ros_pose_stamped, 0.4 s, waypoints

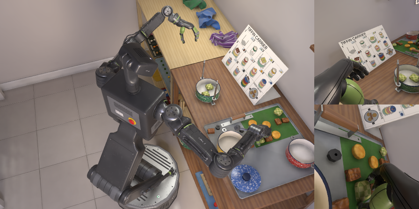R 353 -599 843, 2 -29 -96, 99 13 -2, 31, tips 15 15 124, 15 77 125, 6 43 74, -10 40 66, -21 39 59. L 606 39 1067, -23 -39 -89, -60 78 -19, 60, tips 15 -9 125, 21 -85 125, 4 -84 125, -12 -85 122, -27 -87 109. Base. Camera -630 -669 2286, 47 38 -80, 59 -81 -4
right_pose: {position: {x: 0.3529, y: -0.5992, z: 0.8434}, orientation: {x: 0.651, y: 0.744, z: -0.104, w: 0.107}}
right_gripper: {position: 0.0308}
right_thumb: {thumb_x: 0.0147, thumb_y: 0.0146, thumb_z: 0.1242}
right_index: {index_x: 0.0149, index_y: 0.0773, index_z: 0.1255}
right_middle: {middle_x: 0.0065, middle_y: 0.0433, middle_z: 0.0737}
right_ring: {ring_x: -0.0096, ring_y: 0.0401, ring_z: 0.0655}
right_little: {little_x: -0.0211, little_y: 0.0386, little_z: 0.0593}
left_pose: {position: {x: 0.6063, y: 0.0391, z: 1.0673}, orientation: {x: 0.293, y: -0.927, z: 0.157, w: 0.176}}
left_gripper: {position: 0.0603}
left_thumb: {thumb_x: 0.0151, thumb_y: -0.0093, thumb_z: 0.1245}
left_index: {index_x: 0.0209, index_y: -0.0849, index_z: 0.1254}
left_middle: {middle_x: 0.0041, middle_y: -0.0844, middle_z: 0.1254}
left_ring: {ring_x: -0.0124, ring_y: -0.0851, ring_z: 0.1216}
left_little: {little_x: -0.0272, little_y: -0.0866, little_z: 0.1094}
base: {forward: 0.0000, left: 0.0000, turn_left: 0.000}

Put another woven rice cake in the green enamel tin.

right_pose: {position: {x: 0.3585, y: -0.5915, z: 0.8681}, orientation: {x: 0.645, y: 0.749, z: -0.102, w: 0.109}}
right_gripper: {position: 0.0141}
right_thumb: {thumb_x: 0.0158, thumb_y: 0.0229, thumb_z: 0.1231}
right_index: {index_x: 0.0160, index_y: 0.0696, index_z: 0.1244}
right_middle: {middle_x: 0.0065, middle_y: 0.0434, middle_z: 0.0682}
right_ring: {ring_x: -0.0095, ring_y: 0.0401, ring_z: 0.0613}
right_little: {little_x: -0.0201, little_y: 0.0390, little_z: 0.0553}
left_pose: {position: {x: 0.6063, y: 0.0388, z: 1.0675}, orientation: {x: 0.293, y: -0.927, z: 0.157, w: 0.176}}
left_gripper: {position: 0.0596}
left_thumb: {thumb_x: 0.0153, thumb_y: -0.0093, thumb_z: 0.1244}
left_index: {index_x: 0.0210, index_y: -0.0853, index_z: 0.1257}
left_middle: {middle_x: 0.0041, middle_y: -0.0846, middle_z: 0.1253}
left_ring: {ring_x: -0.0125, ring_y: -0.0855, ring_z: 0.1216}
left_little: {little_x: -0.0272, little_y: -0.0864, little_z: 0.1095}
base: {forward: 0.0003, left: 0.0001, turn_left: 0.000}
